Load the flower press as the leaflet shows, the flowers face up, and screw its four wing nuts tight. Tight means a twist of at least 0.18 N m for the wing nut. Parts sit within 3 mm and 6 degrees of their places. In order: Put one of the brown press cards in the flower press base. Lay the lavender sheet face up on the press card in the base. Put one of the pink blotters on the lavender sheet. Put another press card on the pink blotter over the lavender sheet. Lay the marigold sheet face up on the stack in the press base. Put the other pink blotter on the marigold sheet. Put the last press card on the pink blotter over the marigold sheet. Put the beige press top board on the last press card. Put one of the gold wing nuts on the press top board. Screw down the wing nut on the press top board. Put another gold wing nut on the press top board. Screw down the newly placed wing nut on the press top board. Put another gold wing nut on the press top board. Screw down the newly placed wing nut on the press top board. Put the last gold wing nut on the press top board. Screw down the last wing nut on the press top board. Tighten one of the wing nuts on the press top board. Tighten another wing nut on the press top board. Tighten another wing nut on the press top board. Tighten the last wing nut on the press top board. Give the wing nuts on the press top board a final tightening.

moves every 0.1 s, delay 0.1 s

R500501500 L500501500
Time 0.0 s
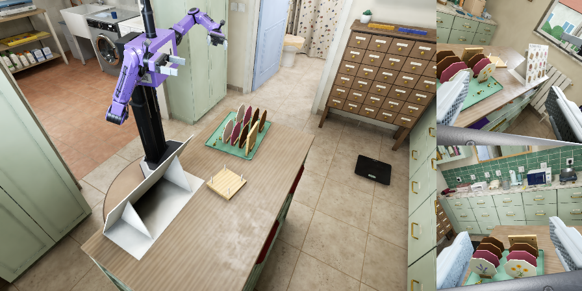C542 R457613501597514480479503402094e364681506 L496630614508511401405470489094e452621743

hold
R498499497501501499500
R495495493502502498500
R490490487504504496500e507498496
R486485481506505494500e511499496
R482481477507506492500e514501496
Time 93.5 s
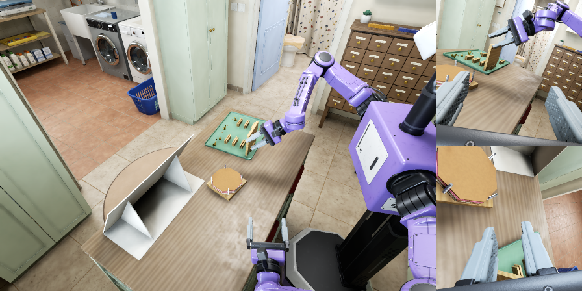C542 R533676449425566496438431538031e620616518 L537677353511494599598487488094e599634279

R514492550486497481500e550516533
R515495550486496481500e545519527
R515498550486496481500e538520521
R515499550486496481504
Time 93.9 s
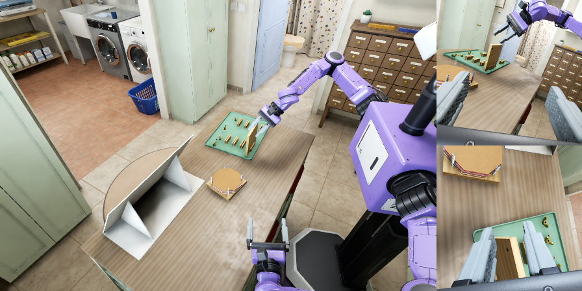C542 R538674466442579482423454544035e636621528 L537677353511494599598487488094e599634279

R515502550486496480500
R515505550487496480500
R515507550487496480500
R515508548488497481500
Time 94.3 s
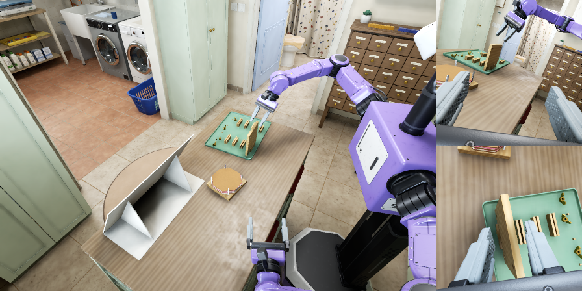C542 R543675484462586466413480546039e643626531 L537677353511494599598487488094e599634279

R513507541489497484500
R510506532491498488500
R506504520
hold
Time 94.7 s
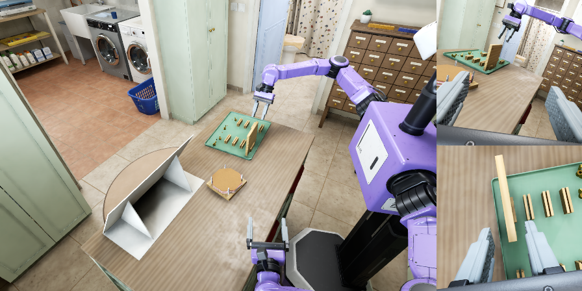C542 R547677495476587456410498544039e643627531 L537677353511494599598487488094e599634279

R501500502500500499500
hold
hold
R499507499500500500497
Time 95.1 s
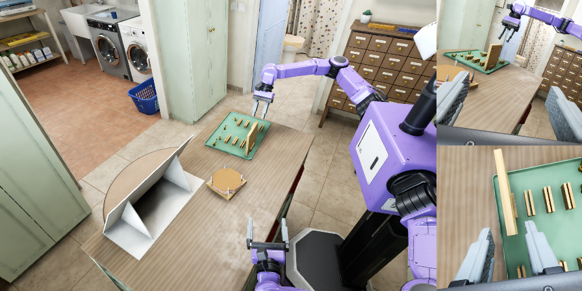C542 R547677496478587455410500544039e643627531 L537677353511494599598487488094e599634279

R499514498500500500492
R498521496
R498522495500500500497
R498521495
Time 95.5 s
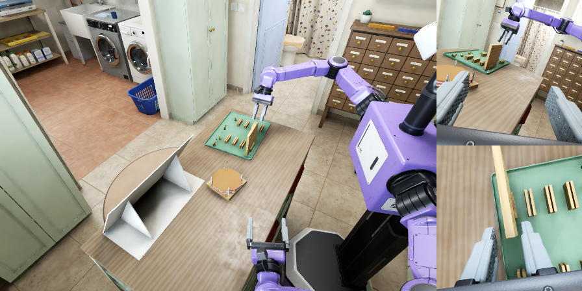C542 R547682495478587455410500544028e642628531 L537677353511494599598487488094e599634279

R498518496
R499511497
R499505499
hold
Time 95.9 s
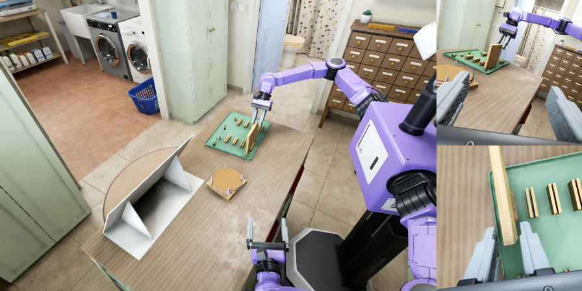C542 R546688494478587455410500544028e641629531 L537677353511494599598487488094e599634279

R500500500500500500472
hold
hold
hold
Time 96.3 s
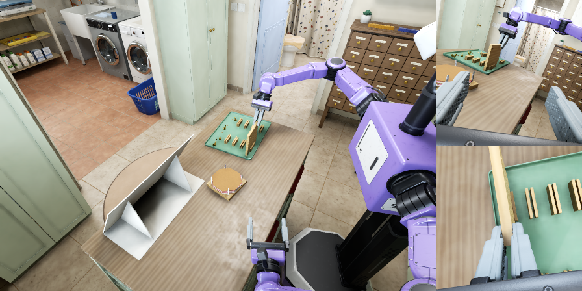C542 R546688494478587455410500544012e640629531 L537677353511494599598487488094e599634279

R501498500
R500489500
R500477499
R499464496501500502500
R497459491503501505500
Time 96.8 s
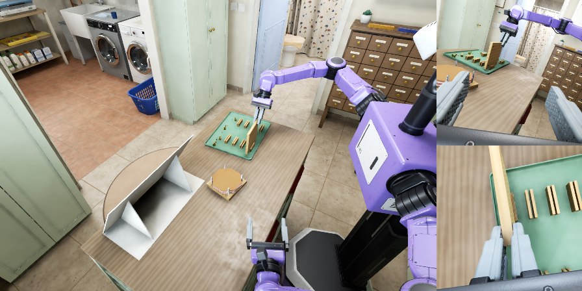C542 R546682494478587456410500544012e641628531 L537677353511494599598487488094e599634279

R494466482506502510500
R491479474509502514500
R489493468511502517500
R488501467512502518500
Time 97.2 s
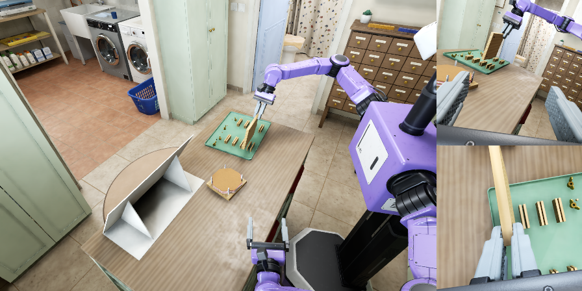C542 R544673488467587463412486545012e643625531 L537677353511494599598487488094e599634279

R489505466511502518500
R489507466511502518500
R489508466511502519500
R489509466512502519500
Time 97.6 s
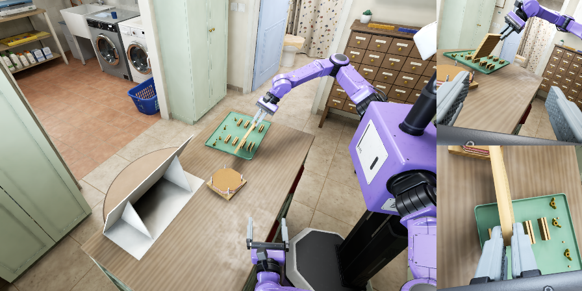C542 R539675475445581479421458544012e641624530 L537677353511494599598487488094e599634279

R490510466512502519500
R490511466512502518500e472497489
R490512466511502518500
R490513466511502518500
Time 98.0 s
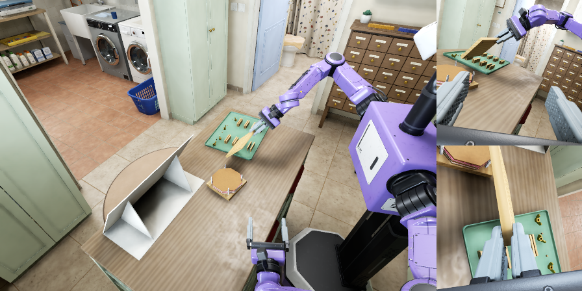C542 R535679463428569492434435538012e632622526 L537677353511494599598487488094e599634279

R490514466512502519500
R490515466512502519500
R490515465512502519500
R490515465512502518500
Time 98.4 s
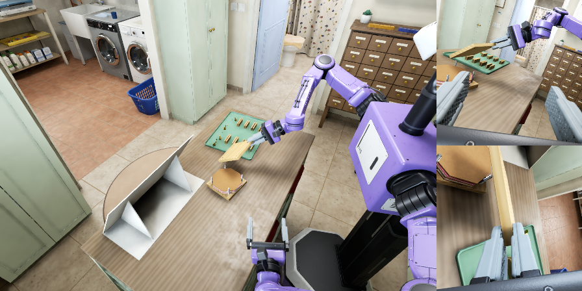C542 R532683453416554501449419530012e620621520 L537677353511494599598487488094e599634279

R491516465512502518500
R491516465512502518500
R492517465512502519500
R492517465512503519500
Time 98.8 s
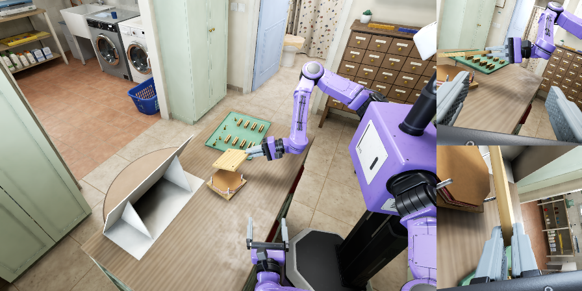C542 R529689440406534510468407519012e603623504 L537677353511494599598487488094e599634279

R492517465512503519500
R493517465511502518500e473522433
R494515469510502516500e481524441
R496512475508501512500e489519454
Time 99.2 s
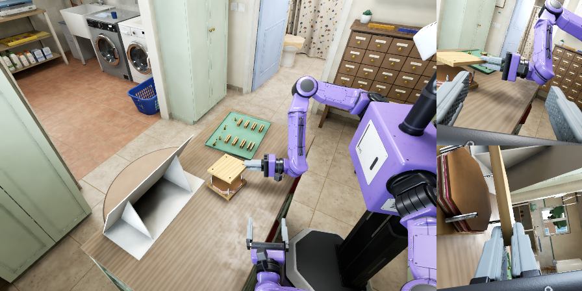C542 R526695427402508516493400504012e589631475 L537677353511494599598487488094e599634279

R498507485505501508500e494513469
hold
hold
hold
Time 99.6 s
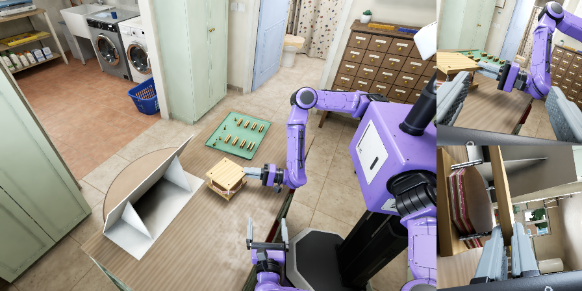C542 R525697423402500518500400500012e587634468 L537677353511494599598487488094e599634279

hold
R500504501500500501500
R500508501500499502500
R500510501
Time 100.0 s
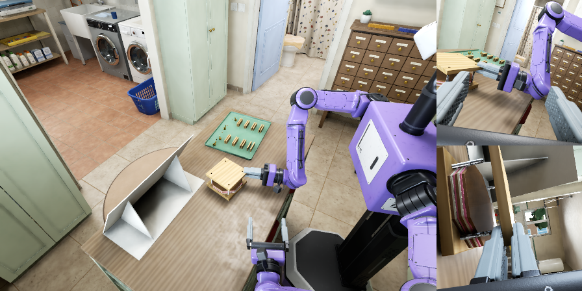C542 R525699423402500517500400500012e587635467 L537677353511494599598487488094e599634279

R500509501
R500508501
R500508501500500499500
R500509500498500498500
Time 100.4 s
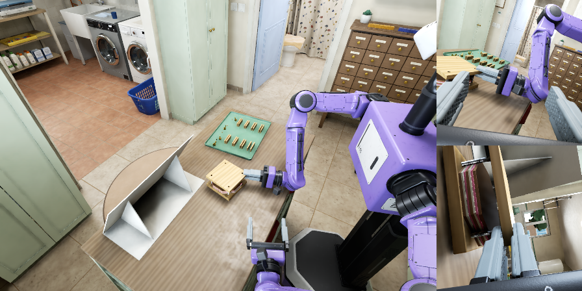C542 R525702423401499517501400500012e587637467 L537677353511494599598487488094e599634279

R500509500497500497519
R500507500497500497500
hold
hold
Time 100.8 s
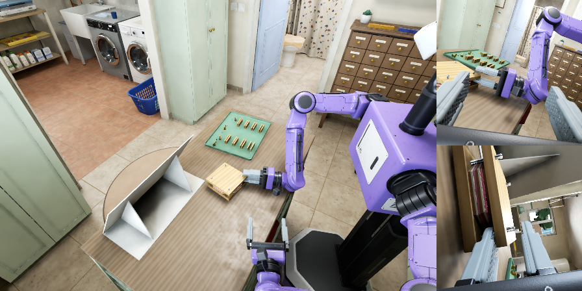C542 R525704423401503517497400503031e587639468 L537677353511494599598487488094e599634279

R502501500
R507500499
R513500498
R518499497
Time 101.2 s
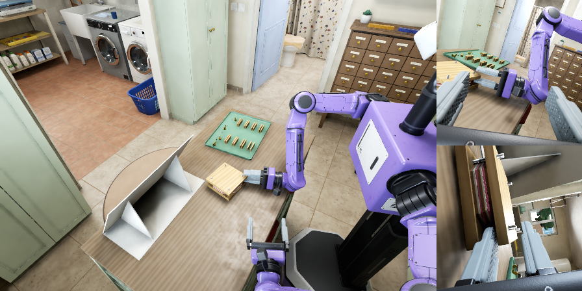C542 R527705423401503516497400503031e587638468 L537677353511494599598487488094e599634279

R519497497
R520488497
R520477497
R518463496
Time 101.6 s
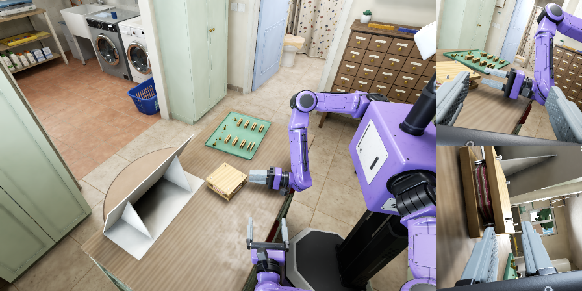C542 R533702422401503516497400503031e587636466 L537677353511494599598487488094e599634279

R515456497
R511458498
R508468499
R504482500
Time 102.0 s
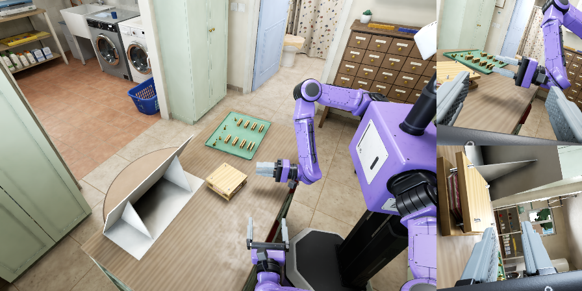C542 R539687421401504516497400503031e589622467 L538677353511494599598487488094e599634279

hold
R500498500
hold
hold
hold
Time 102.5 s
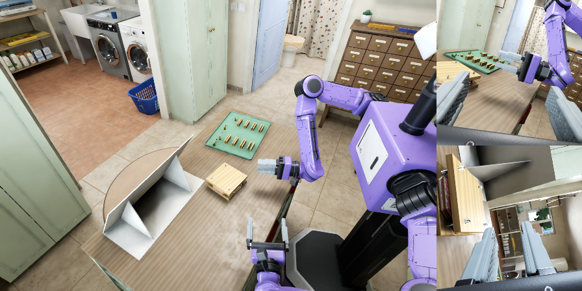C542 R539685421401503517497400503031e589621468 L537677353511494599598487488094e599634279

hold
B500500508
B500500524
R500500499 L501500499 B500500543
B500500558
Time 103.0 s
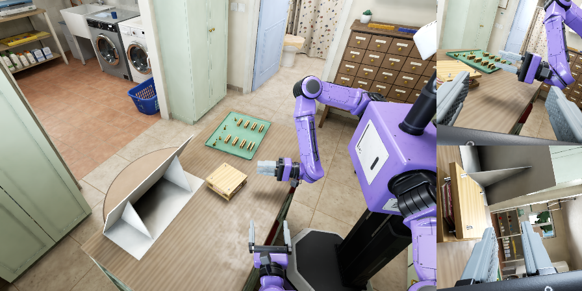C542 R538686417401503513497400503031e588621466 L539677348507494600599487492094e601634277

R501500497 L501500497 B500500568
R501500498 L501500498 B500500574
B500500575
B500500570
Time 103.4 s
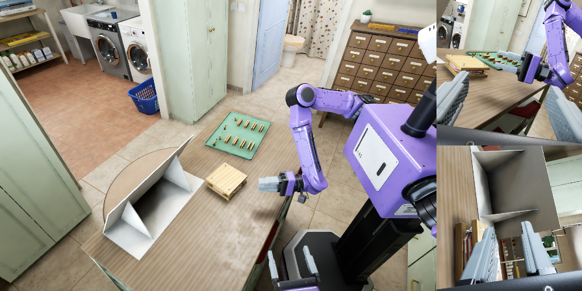C542 R537686388400503492497400502031e574621446 L553677322486494599598487513094e631634266

B500500560
B500500546
B500500529
R499500502 L499500502 B500500512
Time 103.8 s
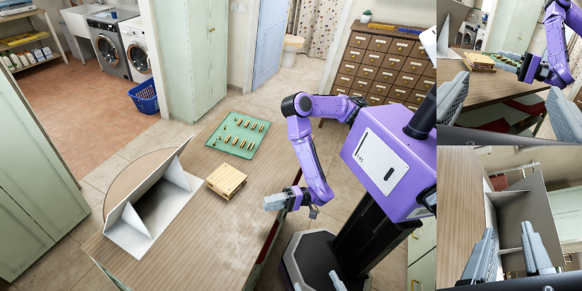C542 R540685372402503479496400502031e569621435 L564677308473494596596487526094e647634263

R499500503 L498500503
hold
hold
hold
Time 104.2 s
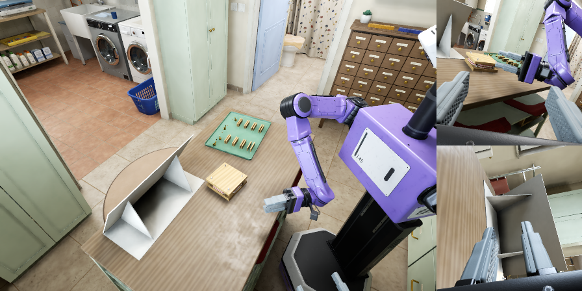C542 R539686371403503478496400502031e568621433 L564677307472494596595487527094e649634262

hold
R497499506502496501500
R493498513504492503500
R487496525507485506500
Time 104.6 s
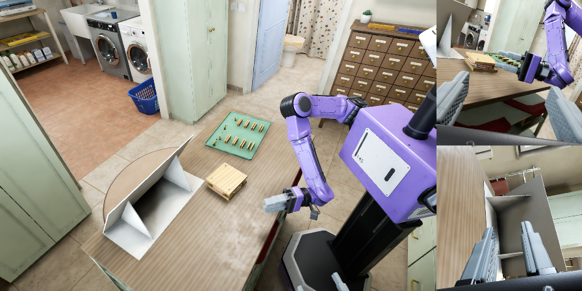C542 R539685372403503475497400500031e568621434 L564677307472494596595487527094e649634262

R484494533510480509497
R480494542514476512500
R479495546518475514500
R479497549521476516500
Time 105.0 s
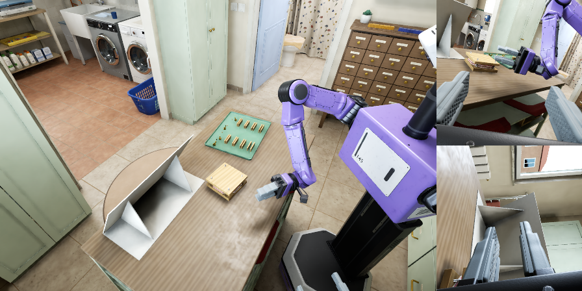C542 R533683383412497453510401488028e568614447 L564677307472494596595487527094e649634262

R479498549522477517497
R479500550524479517500
R478502550526480516500
R478504550528482516500
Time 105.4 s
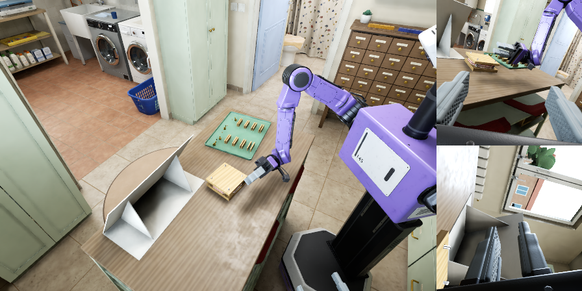C542 R525683403431498427538414466025e573603460 L564677307472494596595487527094e649634262

R478506549529483515497
R479508549530485514500
R479509549531486512500
R478510549532488511500
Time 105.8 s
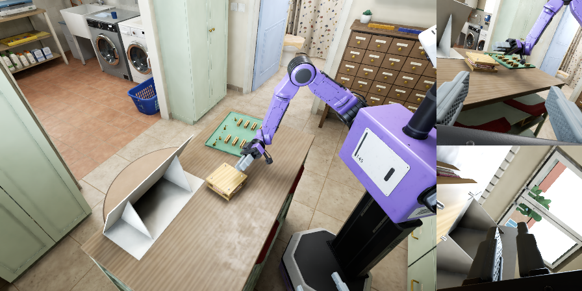C542 R517686420446515417560438449022e576598461 L564677307472494596595487527094e649634262

R478512550533489509500
R478514550534489507500
R478515551535490505500
R479516551535491502500
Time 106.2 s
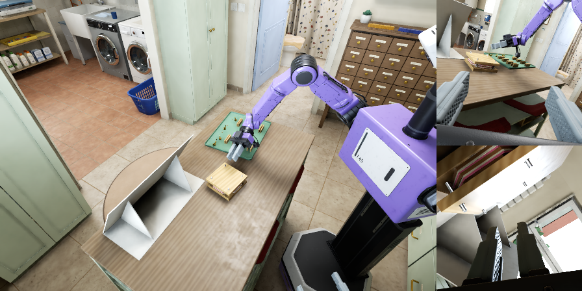C542 R510690438455543422573468440022e576598456 L564677307472494596595487527094e649634262

R479516551535492500500
R479517551535492497500
R479518551536492494500
R480519552535493491500
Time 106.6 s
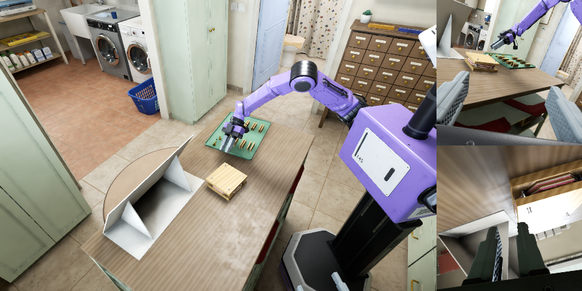C542 R503695454462570439579490439022e575600451 L564677307472494596595487527094e649634262

R481519552534493489500
R482519552533494486500
R484519550532494483500
R486518546528496483500
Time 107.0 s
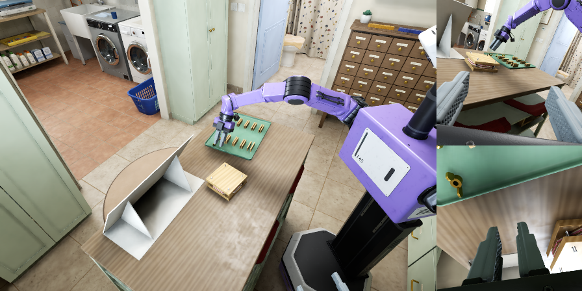C542 R497701473477593470584503445022e570610445 L564677307472494596595487527094e649634262

R488516539523496484500
R491512530517498487500
R494509521512498490500
R498506511
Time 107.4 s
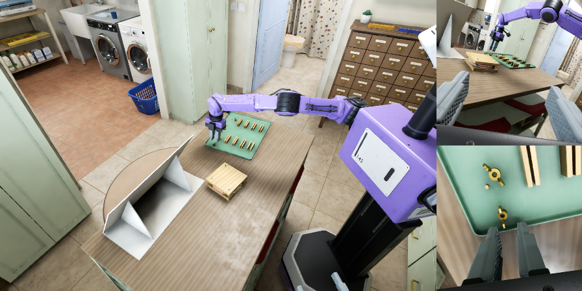C542 R492706487498600498587501450022e564628448 L564677307472494596595487527094e649634262

R500503504503500498500
hold
hold
hold
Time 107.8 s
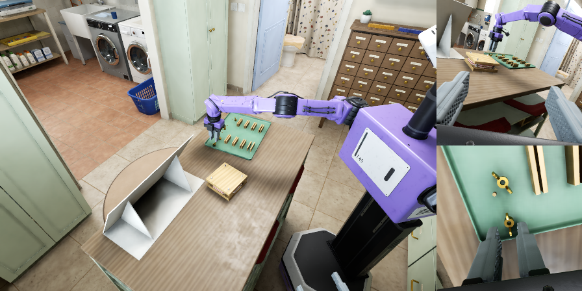C542 R492707488500600500587501450022e564630449 L564677307472494596595487527094e649634262

hold
hold
hold
R500500499
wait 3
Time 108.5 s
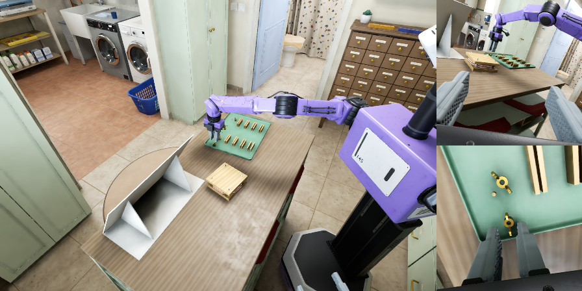C542 R492707488500600500587501450022e564630449 L564677307472494596595487527094e649634262

R501505501499500499496
R501510502499500499494
R501513502
R500513501
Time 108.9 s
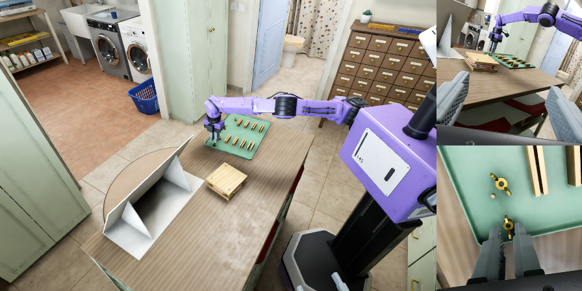C542 R492710488501600499587499450016e563632450 L564677307472494596595487527094e649634262

R500512500
R500511500
hold
R500503500
